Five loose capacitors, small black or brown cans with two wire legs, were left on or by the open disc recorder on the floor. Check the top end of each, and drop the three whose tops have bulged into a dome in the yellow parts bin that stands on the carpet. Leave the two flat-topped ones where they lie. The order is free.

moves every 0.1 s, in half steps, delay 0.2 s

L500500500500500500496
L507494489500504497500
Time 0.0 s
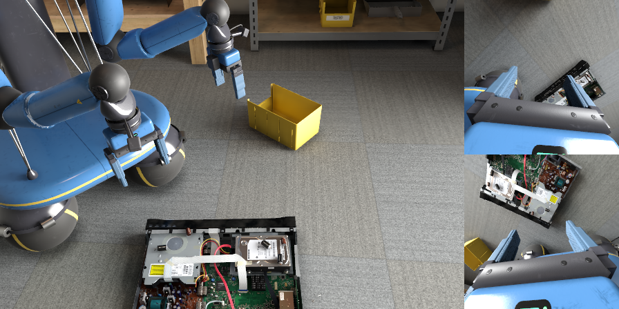C542 R441666417509600498418506444094e364634441 L488673507510599498558493419094e406639520

L517484476498508494488
L533488461499512496500
L546504445500516500481
L554518436501518502500
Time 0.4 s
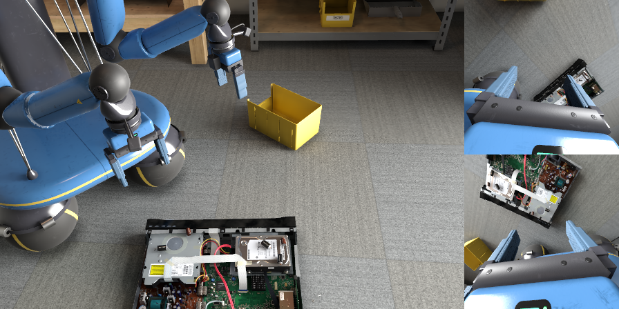C542 R441666417509600498418506444094e364634441 L491672504513599497555491417092e408639520

L554526433506518501497
L546524445510514490500
L534518462511510476497
L525514474509510467500
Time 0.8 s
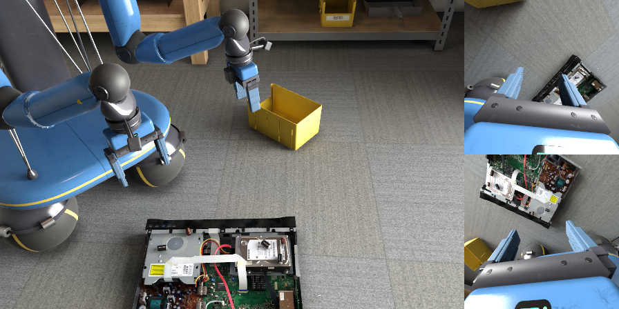C542 R441666417509600498418506444094e364634441 L502676490513599499543494410072e421640517

L521514478510510464500
L521514478511512466500
L520512476512516467495
L516512475512518467500
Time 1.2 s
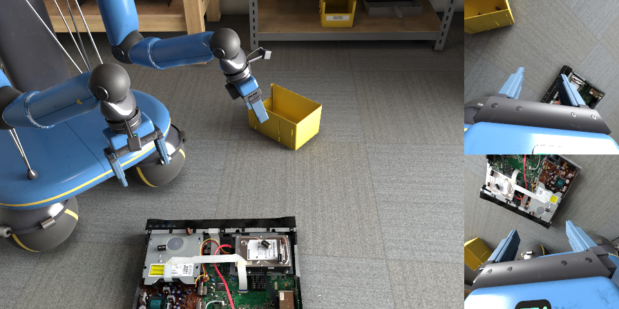C542 R441666417509600498418506444094e364634441 L508679484536593506535492407069e418640518

L513516474510518468497
L513514474509520470500
L508516475510522471497
L504516473510524471500
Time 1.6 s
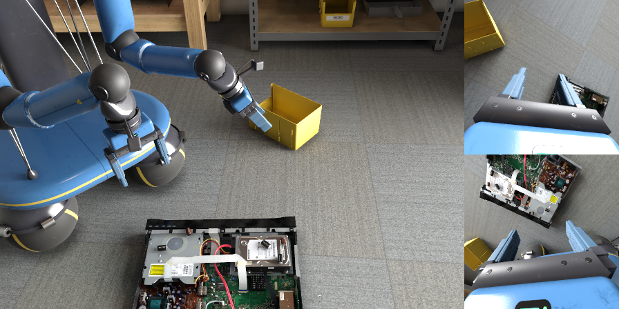C542 R441666417509600498418506444094e364634441 L512683478560580507518495402061e413640522

L503516472510526474497
L500516472508528475500
L497516474508528475500
L494518474508528475500
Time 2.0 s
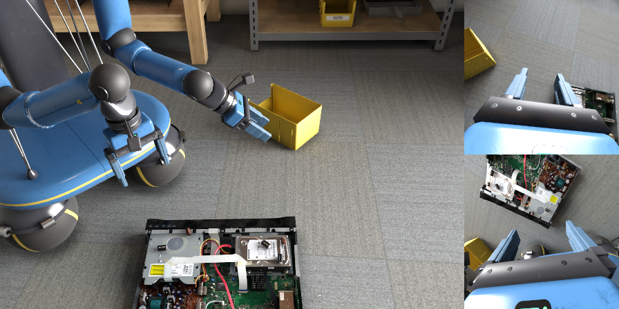C542 R441666417509600498418506444094e364634441 L513686472574567501501500400055e410639525

L490518472508530478495
L487518472508532481500
L486518473506532482500
L483518475505532483500
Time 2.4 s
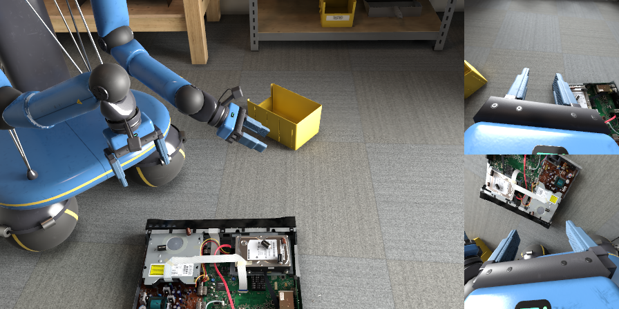C542 R441666417509600498418506444094e364634441 L511690466583554487479509403050e408639528

L480520475505534483500
L477520475506536485500
L474520475506536488497
L470522475504536489500
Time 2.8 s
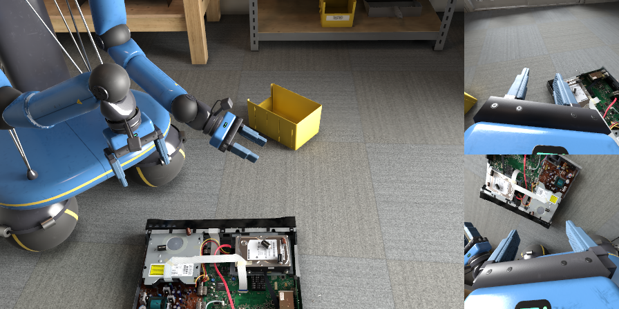C542 R441666417509600498418506444094e364634441 L507695461584544468457517411050e405638531

L468522477504536492500
L467522475503538495500
L466522476505538496500
L462522479504538499500
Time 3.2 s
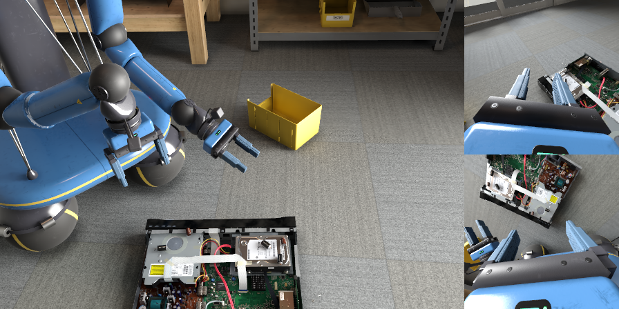C542 R441666417509600498418506444094e364634441 L501699455575540447436524427047e403637531

L461524480504538502500
L461526480505538503500
L461524483508538504500
L460522486509536505500
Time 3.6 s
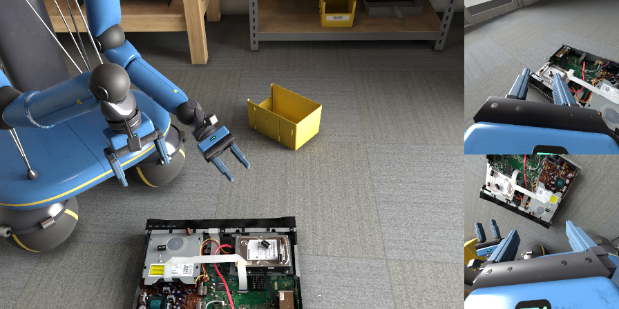C542 R441666417509600498418506444094e364634441 L491705450555542428416526452047e402638528

L460522486509536508500
L462522487509536508500
L464520490510536510500
L464520490512536511500
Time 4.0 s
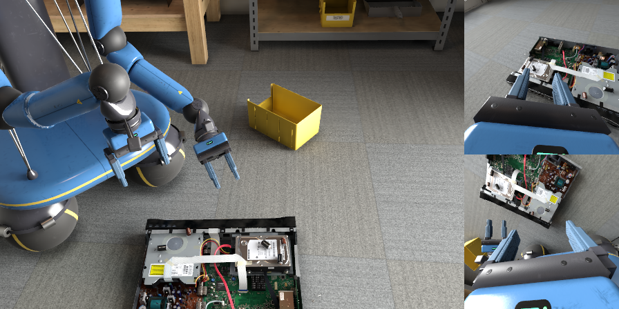C542 R441666417509600498418506444094e364634441 L484710447534548420406525475047e403638526

L467518491512534511500
L453526489512532511500
L432540486511530514500
L421548482510526515500
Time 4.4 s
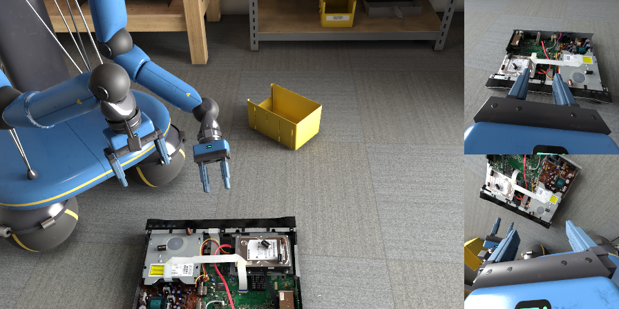C542 R441666417509600498418506444094e364634441 L474715445506558419402517505047e409639522

L424550482508522517500
L436548485508518514500
L456544490508514514500
L475530494506508511500
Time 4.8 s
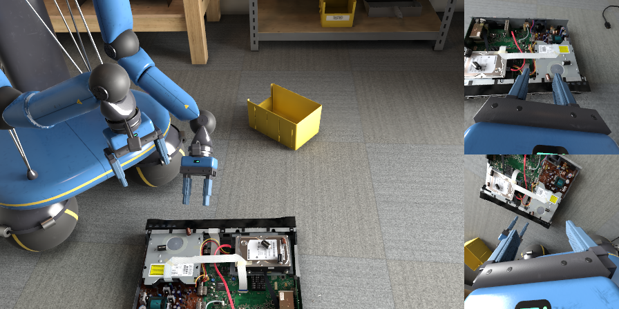C542 R441666417509600498418506444094e364634441 L459725441487562423402506521047e413640521

L490512498
hold
hold
hold
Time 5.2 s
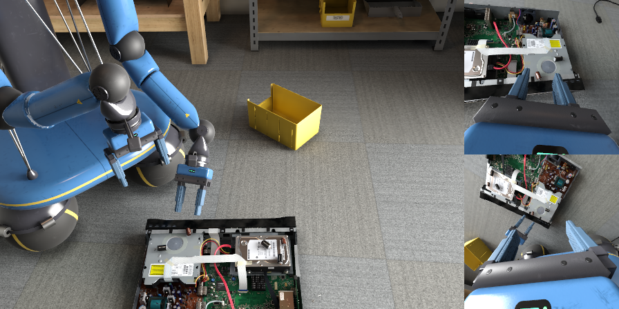C542 R441666417509600498418506444094e364634441 L454730440480564426404500526047e417640518

L500500497502500499500
L500508490506498498500
L498518481510494497500
L496526475516492497500
L496532475519492495500
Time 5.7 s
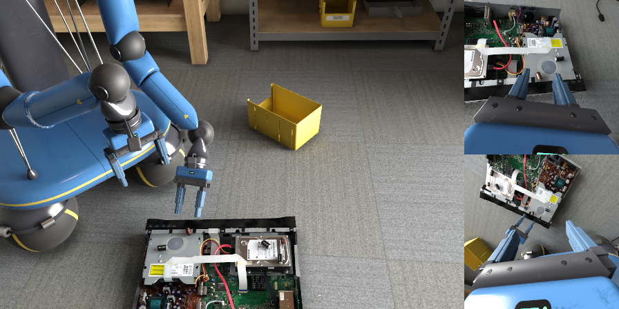C542 R441666417509600498418506444094e364634441 L454732439481567428403500525047e418640518

L498534478516492495500
L498532481512494498500
L498526488507496499500
L499522493
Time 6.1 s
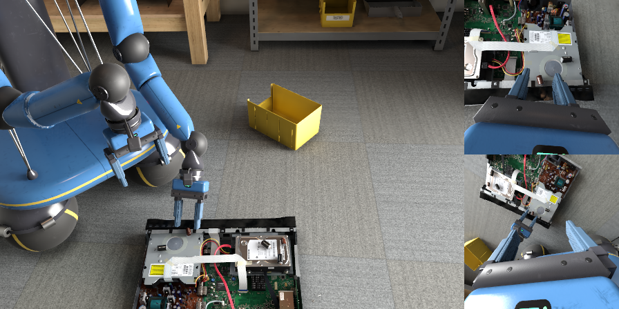C542 R441666417509600498418506444094e364634441 L454739433487575435402500519047e421640515

hold
hold
L498500501
L500500500500500500460
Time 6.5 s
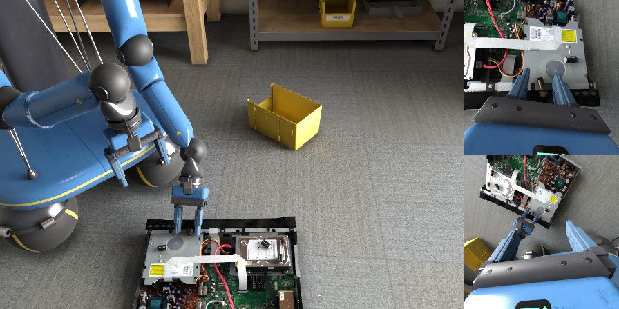C542 R441666417509600498418506444094e364634441 L453742432488577437402500518047e425639511

L500500500500500500460
L500500500500500500460
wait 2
L500500500500500500464
hold
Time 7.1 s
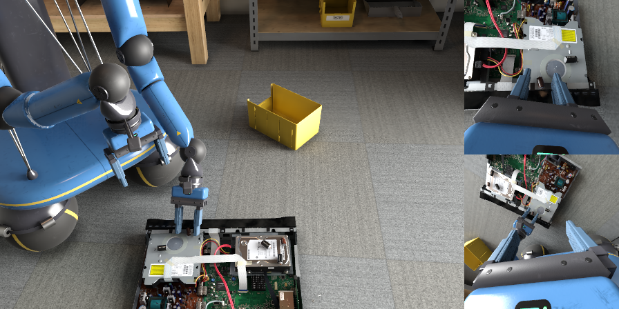C542 R441666417509600498418506444094e364634441 L453743432488577437402500518036e425639510

hold
L500496500
L501486502
L501474504
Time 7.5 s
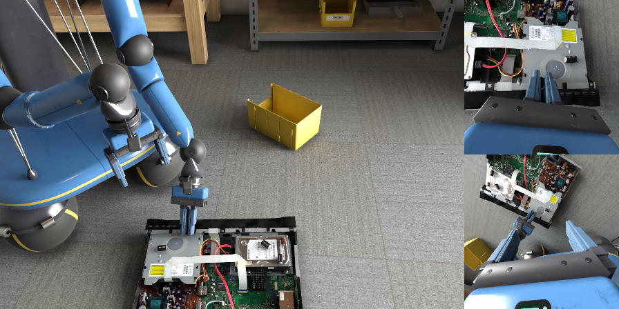C542 R441666417509600498418506444094e364634441 L453743432488577437402500518011e425639510

L503462513
L503456523
L504456527
L504464525
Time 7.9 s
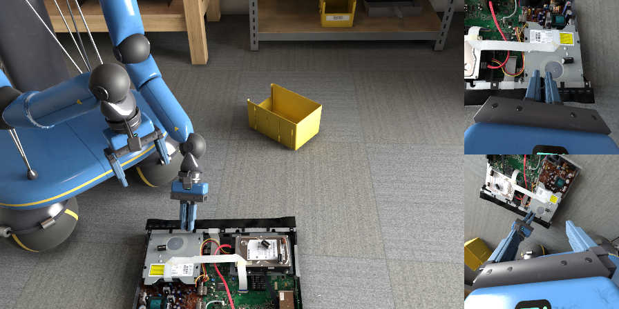C542 R441666417509600498418506444094e364634441 L454736434488577437402500518011e418640518

L503480513
L501494504
hold
L500500500
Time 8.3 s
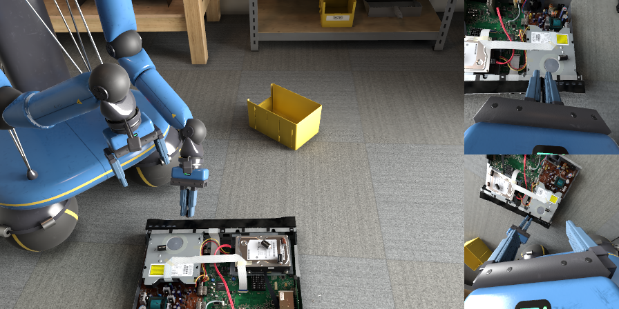C542 R441666417509600498418506444094e364634441 L454730438488577437402500518011e415640522

L503496500500498500500
L509482508500494500500
L521468519500488500500
L538460531500482500500
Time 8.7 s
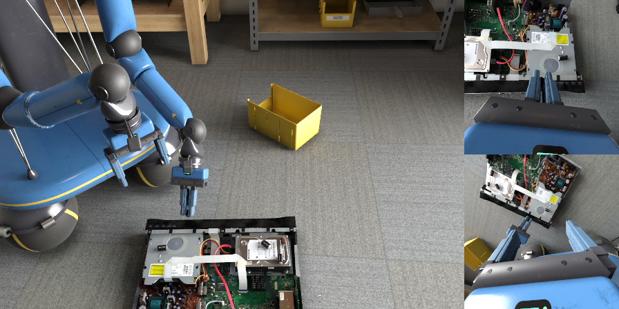C542 R441666417509600498418506444094e364634441 L455730438488577437402500518011e414640522

L554462544500478500500
L568464556500474500500
L577468564500472500500
L581474568502470499500
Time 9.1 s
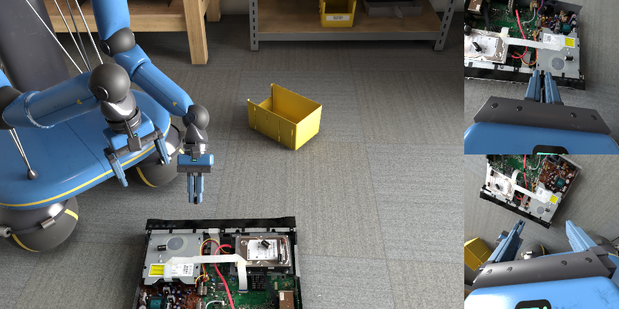C542 R441666417509600498418506444094e364634441 L462722445496577436400499505011e409639525

L582480570502470499500
L583482571500470500500
L583484574500470500500
L582488576503470500500
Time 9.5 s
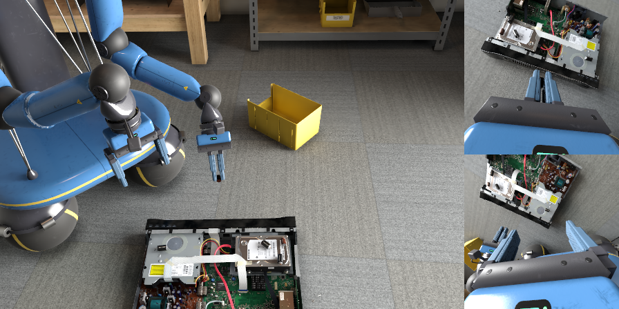C542 R441666417509600498418506444094e364634441 L482715462512577437402499481011e405639522

L580492577503470500500
L578492581502470499500
L573494585502470499500
L572496586503468500500
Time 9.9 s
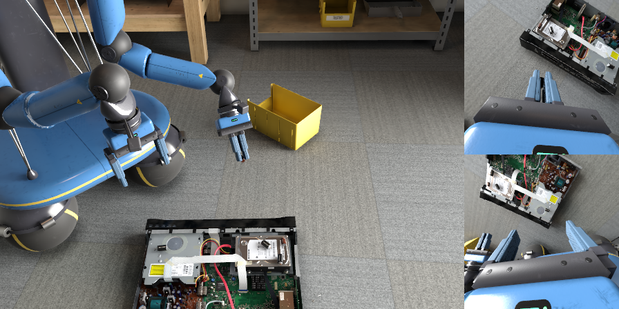C542 R441666417509600498418506444094e364634441 L497713477524577441408499462011e409639519

L569498588501468502500
L565500594500470500500
L561502595502470499500
L555506597503470500500
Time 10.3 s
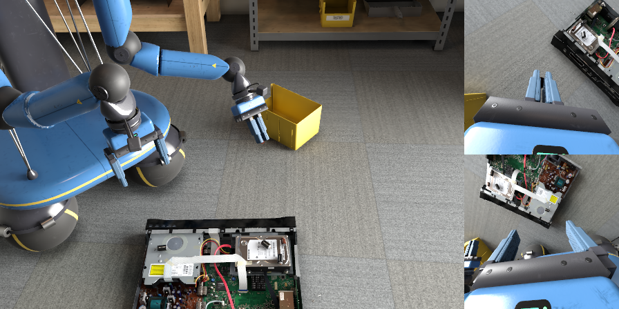C542 R441666417509600498418506444094e364634441 L512712496536577448419499442011e416640518

L550508601503470500500
L543512604502470499500
L536514605502470499500
L530520604501470502500
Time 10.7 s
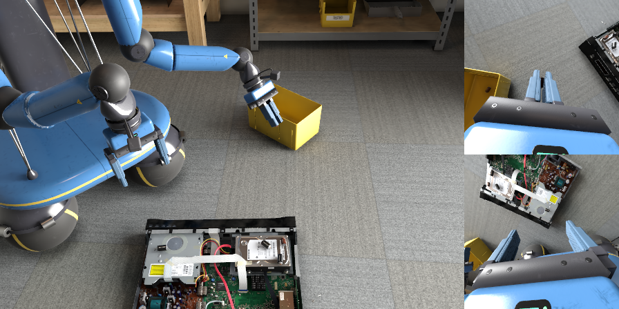C542 R441666417509600498418506444094e364634441 L524713517547577458434499425011e425639520

L525524604501470502500
L519532603503470500500
L514538597503470500500
L510542582500474500500
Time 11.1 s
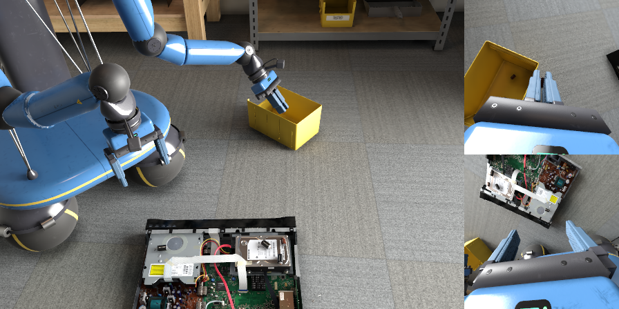C542 R441666417509600498418506444094e364634441 L531717540555577469452499412011e434638526

L507544563500478500500
L508542542503482500500
L506536526503488500525
L502522512500494500500
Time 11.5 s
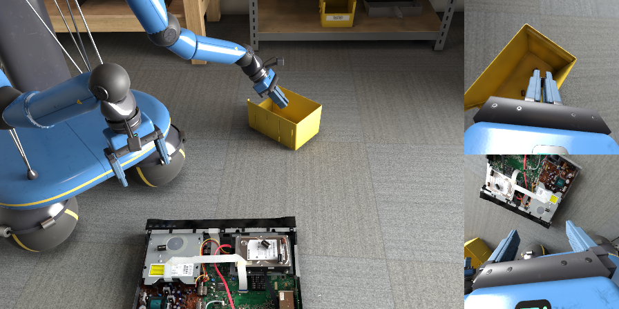C542 R441666417509600498418506444094e364634441 L533728559561577482472500404011e445634536

L501510504
hold
L500500500501500502500
hold
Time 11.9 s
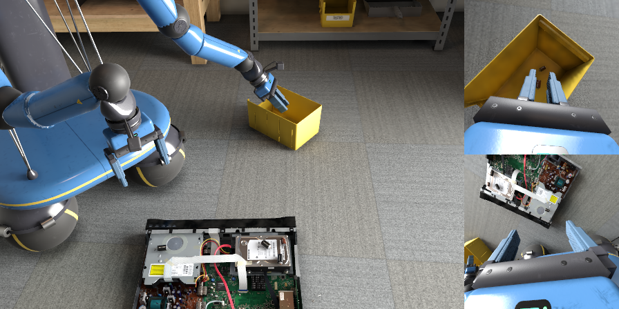C542 R441666417509600498418506444094e364634441 L534732562561577485476500403032e449632538

hold
hold
hold
hold
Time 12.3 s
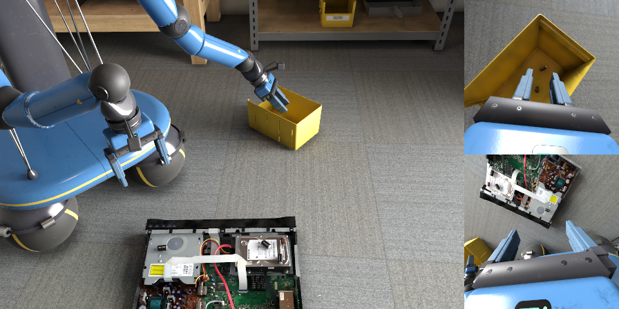C542 R441666417509600498418506444094e364634441 L534732562561578485476500403036e449632538

hold
hold
hold
L501478492500506500500
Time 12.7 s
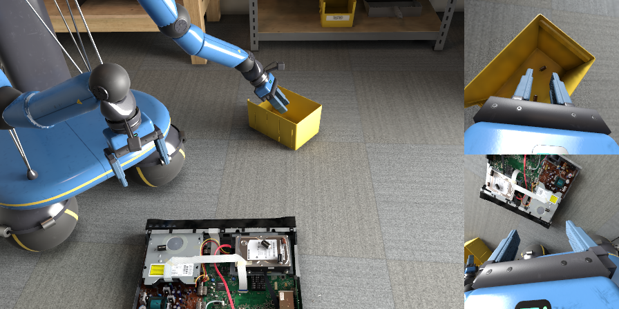C542 R441666417509600498418506444094e364634441 L534732562561578485476500403036e449632538

L499456483500510500500
L495442468501516502500
L494436451501520502500
L493436431503522500500
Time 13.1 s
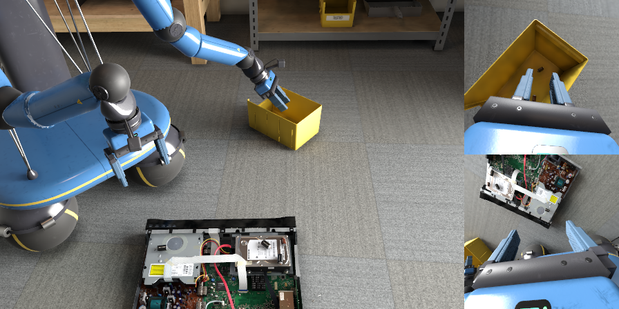C542 R441666417509600498418506444094e364634441 L534727560560578483472500404036e445634535

L492440414503526500500
L491450402501528502500
L488460396501526502500
L487470392501526502500
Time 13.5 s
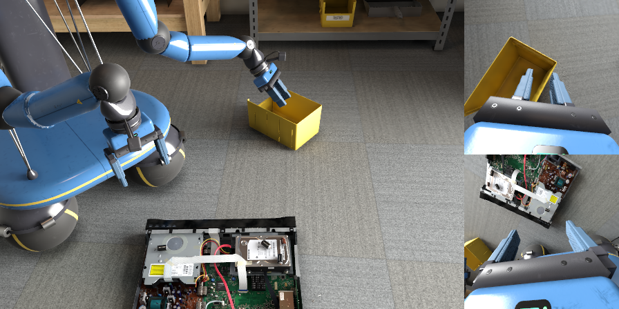C542 R441666417509600498418506444094e364634441 L532714546556579475457502410036e434638526

L489476391501528502500
L489480391501528502500
L488484389501526502500
L488488389501526502500
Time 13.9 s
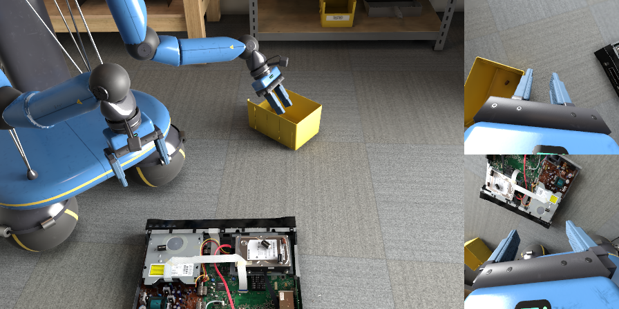C542 R441666417509600498418506444094e364634441 L530707523548581466440503420036e427639521

L488490389501528502500
L487492392501528502500
L487494392501526502500
L489494391501526502500
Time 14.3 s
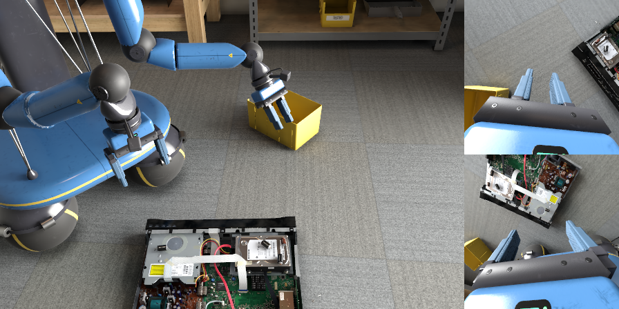C542 R441666417509600498418506444094e364634441 L527704499540582459425503434036e426639518

L488496389501526502500
L486496390503526503500
L487494392503528503500
L487494392500528503500
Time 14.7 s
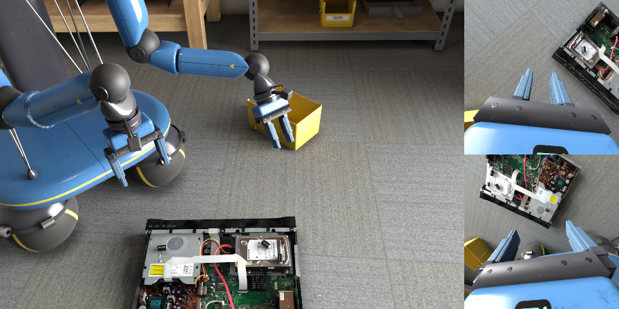C542 R441666417509600498418506444094e364634441 L524703475530583454413503450036e430639516

L487496392500526503500
L487494392501526502500
L487492392501526502500
L486490393501526502500
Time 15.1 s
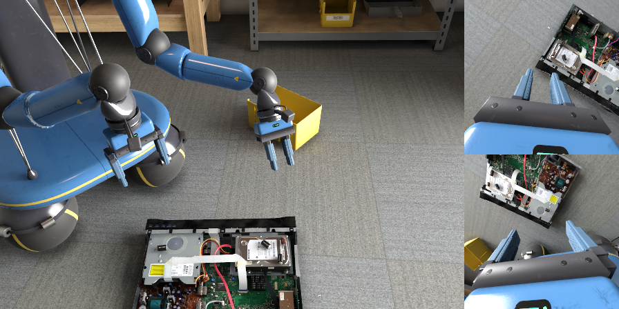C542 R441666417509600498418506444094e364634441 L521702448517585450404502471036e441636507

L487488395503526503500
L486488400503524503500
L488486409501522502500
L491486425501520502500
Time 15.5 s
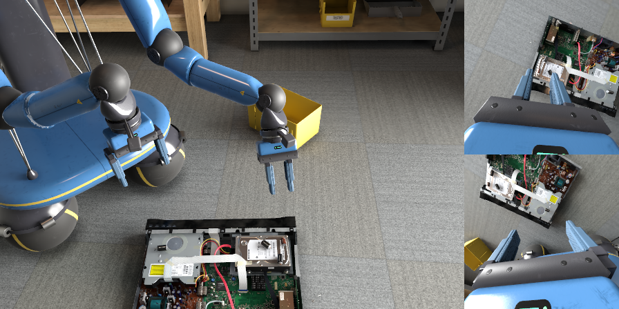C542 R441666417509600498418506444094e364634441 L519700427507586449401501488036e449632499

L492486442501516502500
L495492468
hold
hold
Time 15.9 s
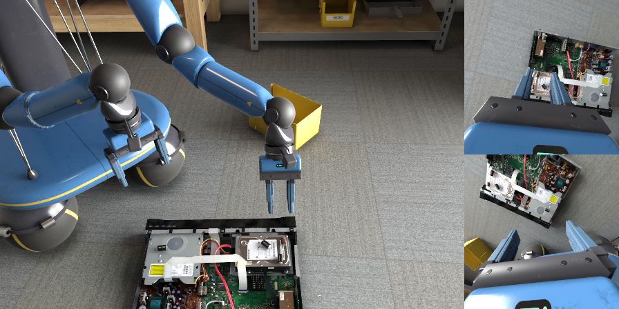C542 R441666417509600498418506444094e364634441 L517698410498587450400500503036e457625487

hold
hold
R500506500e500508500 L500506500e500508500
R500518500e500520500 L500518500e500520500
